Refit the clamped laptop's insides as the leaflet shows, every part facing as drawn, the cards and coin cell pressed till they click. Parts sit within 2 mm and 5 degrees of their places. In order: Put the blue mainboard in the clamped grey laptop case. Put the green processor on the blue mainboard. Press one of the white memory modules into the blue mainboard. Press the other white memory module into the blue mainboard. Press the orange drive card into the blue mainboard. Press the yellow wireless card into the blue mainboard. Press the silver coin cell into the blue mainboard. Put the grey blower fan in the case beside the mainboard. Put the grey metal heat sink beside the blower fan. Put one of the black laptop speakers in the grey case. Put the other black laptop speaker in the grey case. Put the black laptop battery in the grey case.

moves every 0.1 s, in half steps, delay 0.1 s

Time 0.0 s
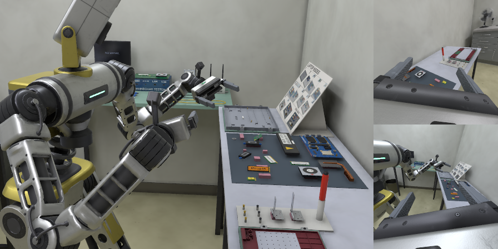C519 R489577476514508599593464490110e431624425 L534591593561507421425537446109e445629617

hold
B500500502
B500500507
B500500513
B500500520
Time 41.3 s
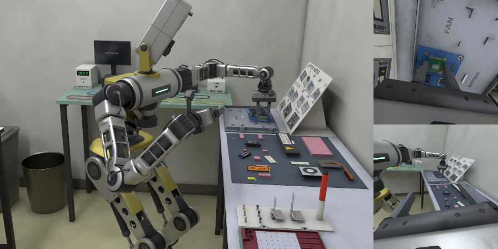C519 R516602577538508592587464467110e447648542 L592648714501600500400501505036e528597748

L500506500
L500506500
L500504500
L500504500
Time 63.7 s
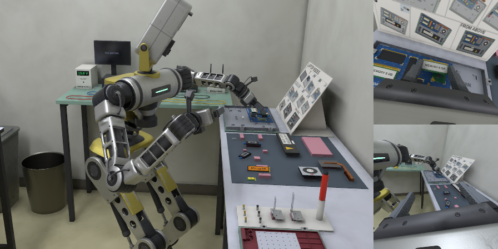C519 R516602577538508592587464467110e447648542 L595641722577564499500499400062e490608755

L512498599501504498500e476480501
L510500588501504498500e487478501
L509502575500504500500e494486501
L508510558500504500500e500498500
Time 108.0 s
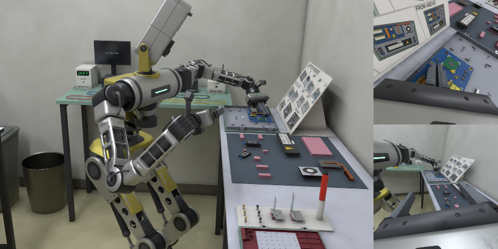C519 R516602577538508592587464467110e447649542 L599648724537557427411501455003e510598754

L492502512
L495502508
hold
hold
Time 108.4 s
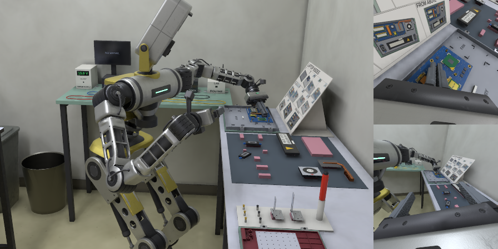C519 R516602577538508592587464467110e447649542 L598647725536560428411500455003e509597755

hold
L500486493
L500470481502502501530
L502472449502504501500
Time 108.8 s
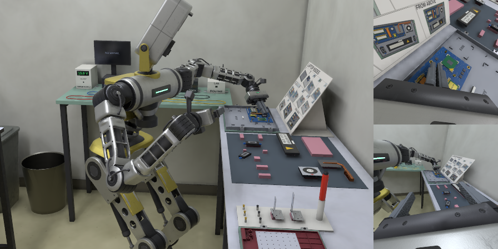C519 R516602577538508592587464467110e447649542 L598646725536560429411500455003e509597755

L507486416500508500540
L507494397500510500531e519498496
L508498393502510501525e526502493
L506498392500510500500
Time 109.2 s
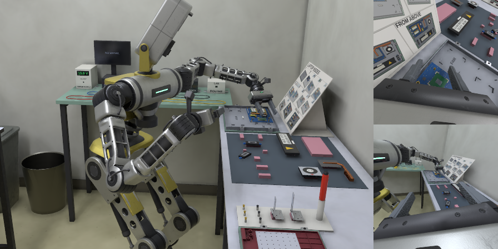C519 R516602577538508592587464467110e447649542 L599642706531561427408500461074e511595754

L506498392500510500500
L505500393500510500500
L507500395502510501500
L508498393500510500500
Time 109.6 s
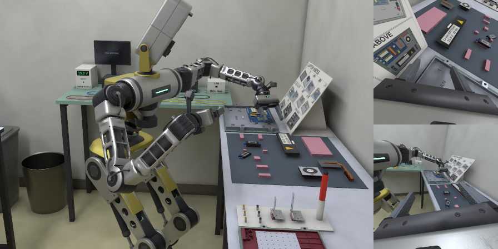C519 R516602577538508592587464467110e447649542 L600642683525562426405500468074e519594752

L506498392500508500500
L505500393501508498500
L507500395501510498500
L508498393502510501500
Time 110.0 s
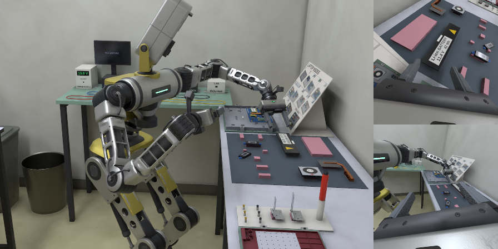C519 R516602577538508592587464467110e447649542 L601642660520562424403500474074e532595745

L508498393502510501500
L507498395500510500500
L507498395500510500500e562504438
L507498395500508500500e559498431
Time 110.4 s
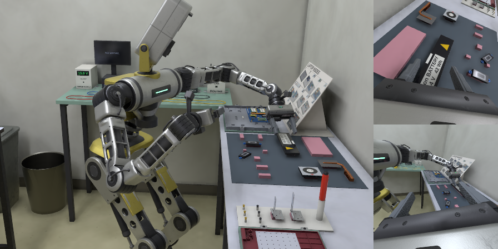C519 R516602577538508592587464467110e447649542 L603641637514563424402499482074e546597734

L507498395501508498500
L507500395501510498500
L508498393500510500500
L507498395500508500500
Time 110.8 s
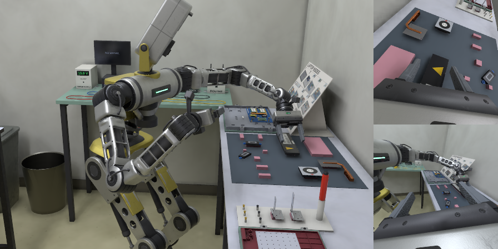C519 R516602577538508592587464467110e447649542 L604641614508563423401500489074e558598718

L505498393501508498500
L505498393501510498500
L507500395502510501500
L508502400502508501500
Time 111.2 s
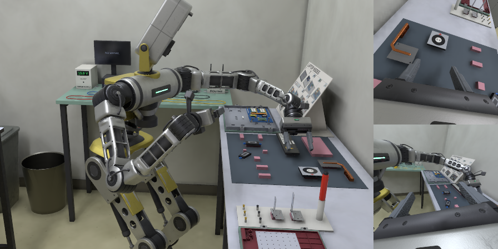C519 R516602577538508592587464467110e447649542 L605641593504564423400500495074e566599697

L506500406501508498500
L504500417501508498500
L505500427500506500500
L505506441500504500500
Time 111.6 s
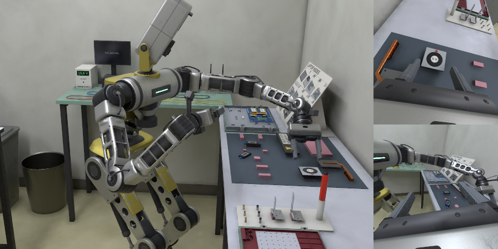C519 R516602577538508592587464467110e447649542 L606641571498565424400500503074e567601674

L503512454
L503514473498502499500
L502516487
L501512496
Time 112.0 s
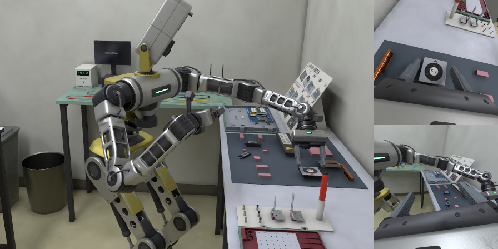C519 R516602577538508592587464467110e447649542 L607643563496565424400500505074e564603661

L499504497
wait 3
L500502500
L500506500
L500512500502502501500
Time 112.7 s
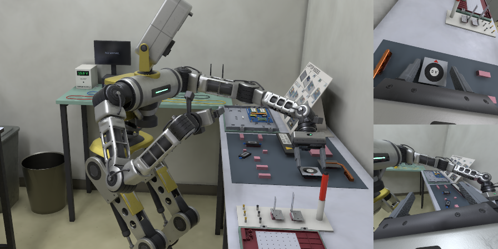C519 R516602577538508592587464467110e447649542 L607645562496564424400500505074e564604660

L500514500
L500514500500500500500
L500512500
L500508500
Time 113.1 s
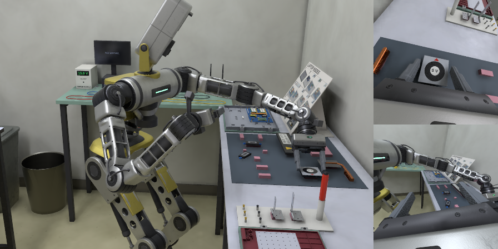C519 R516602577538508592587464467110e447649542 L607647562495565424400500506074e563605659

L500504500
L500502500
L500502500500500500489
hold
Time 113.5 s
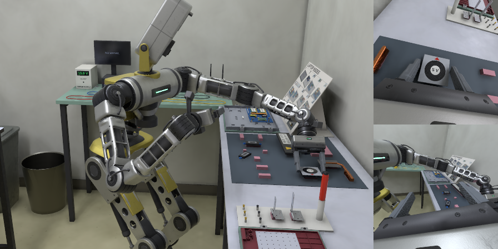C519 R516602577538508592587464467110e447649542 L607648562496565424400500506074e563606659

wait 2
L500500500500500500496
L500496500
L500492500
L500488500
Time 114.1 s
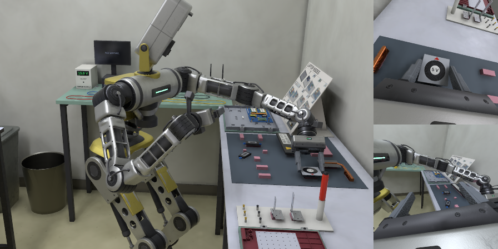C519 R516602577538508592587464467110e447649542 L607648562496565424400500506066e563605659

L500486500
L500484500
L500484500
L500490500
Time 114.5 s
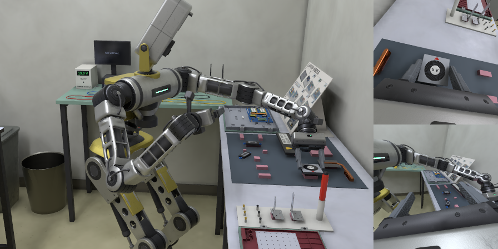C519 R516602577538508592587464467110e447649542 L607645562496565424400500506066e563604659

hold
hold
L500492519500494500500
L497488541500486500500
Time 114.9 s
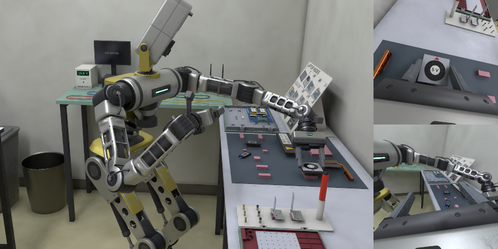C519 R516602577538508592587464467110e447649542 L607644562496565424400500505066e563603659

L494488568500478500500e522468602
L489496583500472500500
L487498597500466500500
L484502602500464500500
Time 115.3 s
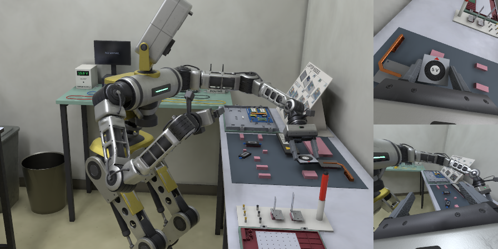C519 R516602577538508592587464467110e446648542 L606642575508565424401501490066e567597680

L483500603499464502500
L482500605499464502500
L482500605501464503500
L485500604501462503500
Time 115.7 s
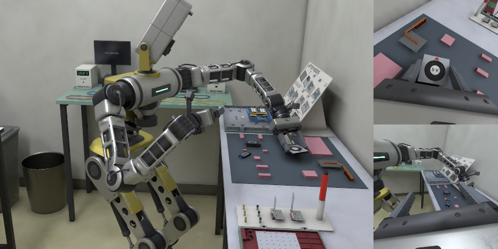C519 R516602577538508592587464467110e447648542 L603642601531564430408501460066e564588703

L487500604500462500500
L489500605500462500500
L488500607500462500500
L488500607500462500500
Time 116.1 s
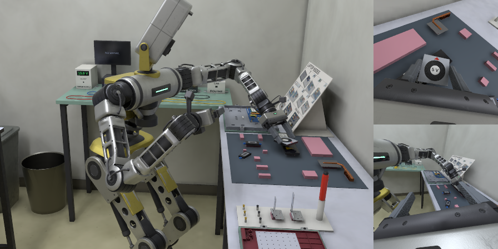C519 R516602577538508592587464467110e447648542 L599642623548564441423500437066e556591722

L490500608500462500500
L490500608500462500500
L490500608502462501500
L491500606502462501500e432520549
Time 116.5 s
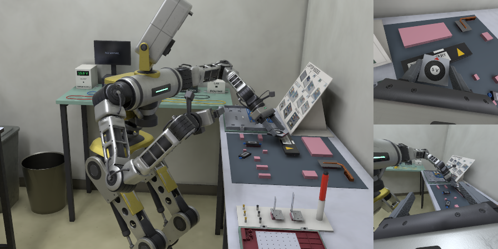C519 R516602577538508592587464467110e447648542 L597642646563564456443499418066e543595737

L498500606501462498500e431526543
L507500607501462498500
L506500604500464500500
L499502600500466500500
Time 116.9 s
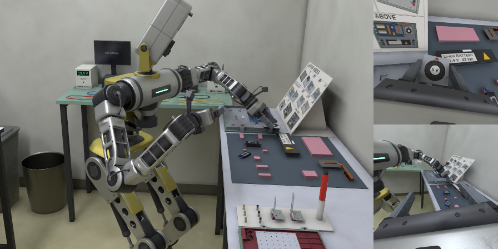C519 R516602577538508592587464467110e447649542 L597642669573564475468500405066e528599747

L492500590500468500500
L483500577500472500500
L479510558502480501500
L478518541502486501500
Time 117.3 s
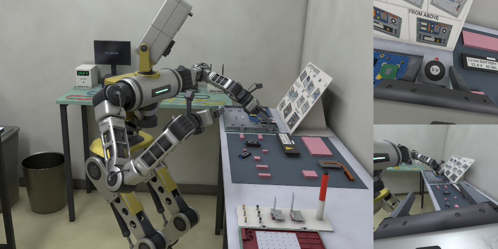C519 R516602577538508592587464467110e447649542 L594642688577564492489500401066e515602753

L485522523500490500500
L492518509
L499512502e498508499
L500508500
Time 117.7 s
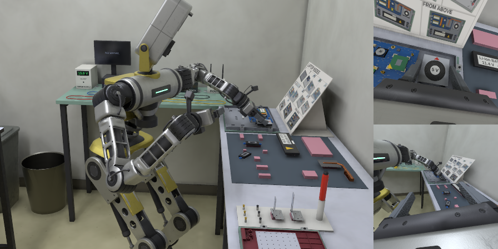C519 R516602577538508592587464467110e447649542 L591646692577564496495500400066e510602754

hold
hold
L500500500
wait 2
L500502500
L500506500501500503500
L500508500
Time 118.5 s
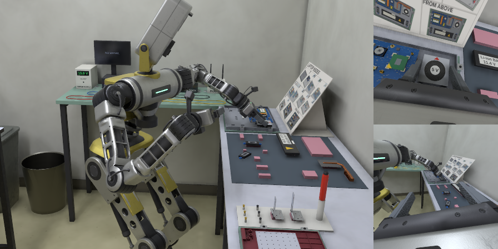C519 R516602577538508592587464467110e447649542 L592647692577564496495500400066e510603754

L500508500
L500506500
L500506500
L500506500
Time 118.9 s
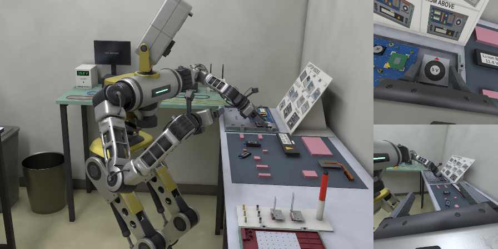C519 R516602577538508592587464467110e447649542 L592649692576565496495500400066e510603754

L500508500
L500506500
hold
hold
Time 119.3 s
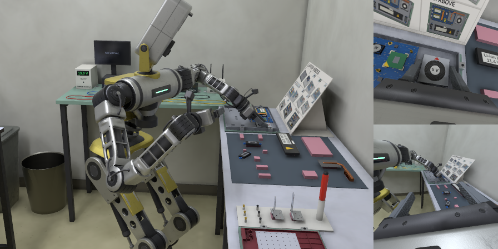C519 R516602577538508592587464467110e447649542 L592650692576565496495500400066e511603754

L500502500500500500510
hold
hold
hold
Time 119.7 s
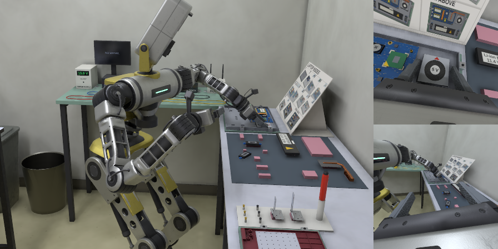C519 R516602577538508592587464467110e447649542 L591650692576565496495500400076e511603754

L500498500
L500488500
L503476499
L509466494
L517464478500500500489
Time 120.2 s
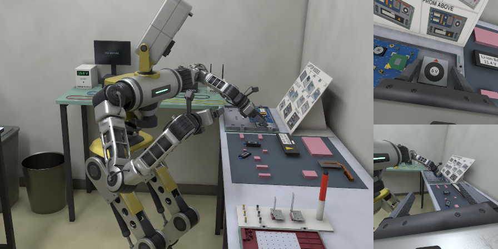C519 R516602577538508592587464467110e447649542 L592647692576565496495500400076e510603754

L532476447
L541488419
L539496404
L532498399
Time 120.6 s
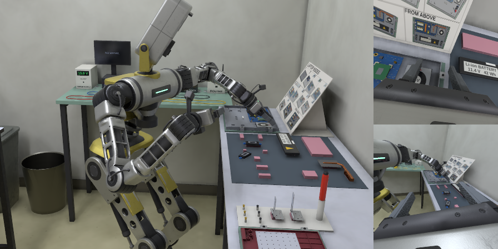C519 R516602577538508592587464467110e447649542 L599642679576565496495500400065e525600749

L535500399
L541500400
L543498401e581466405
L541498400e569470404
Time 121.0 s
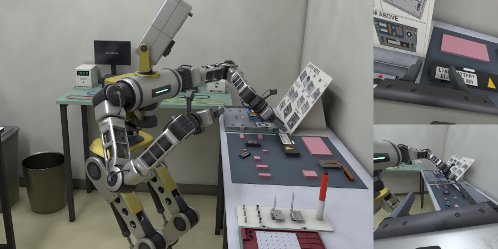C519 R516602577538508592587464467110e447649542 L606642660576565497495500400065e548594731

L543494401500502500500e557478406
L542500403e547486402
L543498401
L541498400
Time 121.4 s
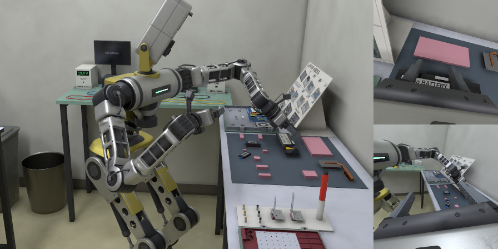C519 R516602577538508592587464467110e447649542 L616642636576565496495500400065e561588710

L542496403
L542498403
L543498401
L542498403e500502393
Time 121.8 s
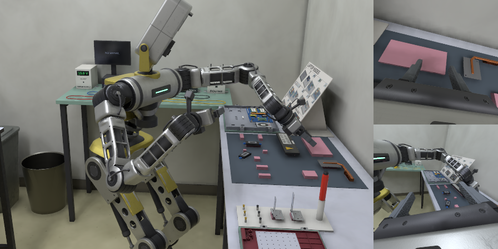C519 R516602577538508592587464467110e447649542 L624641618576565496495500400065e567589688

L540498409
L537498417
L534500426
L529502438
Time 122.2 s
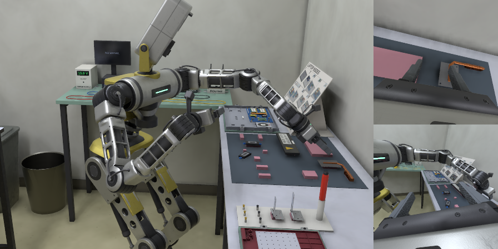C519 R516602577538508592587464467110e447649542 L633641596576565496495500400065e565590666

L524506451
L518512464
L511516479
L507516490
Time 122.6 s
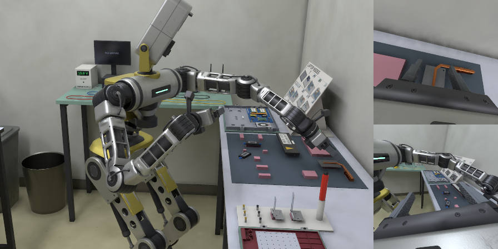C519 R516602577538508592587464467110e447649542 L638643586576565496495500400065e560595651

hold
hold
hold
L500504500
L500510500
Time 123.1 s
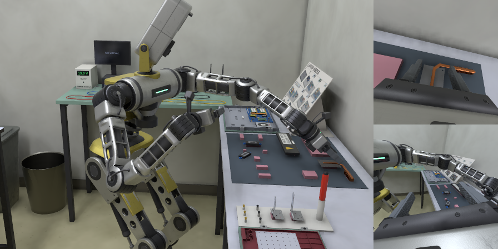C519 R516602577538508592587464467110e447649542 L638645585576565496494500400065e559597648

L500514500502500501500
L500514500
L498514499
L499512502
